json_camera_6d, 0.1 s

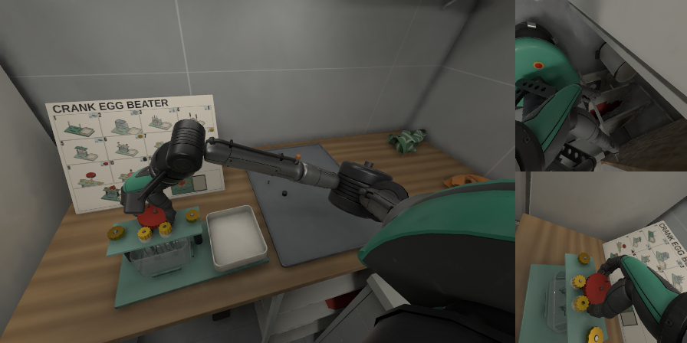R -225 90 446, -8 74 67, -96 -24 15, 64, tips 15 6 124, 24 84 125, 7 85 125, -10 43 56, -22 42 51. L -355 504 401, 56 -64 52, -2 -64 -77, 96, tips 15 12 123, 21 -106 124, 4 -106 125, -13 -107 122, -28 -104 102. Base. Head -34 36. Camera 1353, 4 -77 -64
{"right": {"position": [-0.225, 0.090, 0.446], "rotation": [-0.275, 0.631, -0.725, -0.958, -0.241, 0.153], "gripper": 0.064, "thumb": [0.015, 0.006, 0.124], "index": [0.024, 0.084, 0.125], "middle": [0.007, 0.085, 0.125], "ring": [-0.010, 0.043, 0.056], "little": [-0.022, 0.042, 0.051]}, "left": {"position": [-0.355, 0.504, 0.401], "rotation": [-0.829, -0.422, 0.366, -0.015, -0.638, -0.770], "gripper": 0.096, "thumb": [0.015, 0.012, 0.123], "index": [0.021, -0.106, 0.124], "middle": [0.004, -0.106, 0.125], "ring": [-0.013, -0.107, 0.122], "little": [-0.028, -0.104, 0.102]}, "base": [0.000, 0.000, 0.000], "head": [-0.592, 0.630]}

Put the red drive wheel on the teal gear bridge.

{"right": {"position": [-0.225, 0.090, 0.447], "rotation": [-0.275, 0.632, -0.725, -0.958, -0.242, 0.152], "gripper": 0.066, "thumb": [0.014, 0.005, 0.124], "index": [0.024, 0.085, 0.125], "middle": [0.007, 0.087, 0.125], "ring": [-0.010, 0.043, 0.055], "little": [-0.021, 0.041, 0.051]}, "left": {"position": [-0.355, 0.505, 0.401], "rotation": [-0.830, -0.422, 0.366, -0.015, -0.638, -0.770], "gripper": 0.096, "thumb": [0.015, 0.012, 0.123], "index": [0.021, -0.106, 0.124], "middle": [0.004, -0.106, 0.125], "ring": [-0.013, -0.107, 0.122], "little": [-0.028, -0.104, 0.102]}, "base": [0.000, 0.000, 0.000], "head": [-0.592, 0.629]}
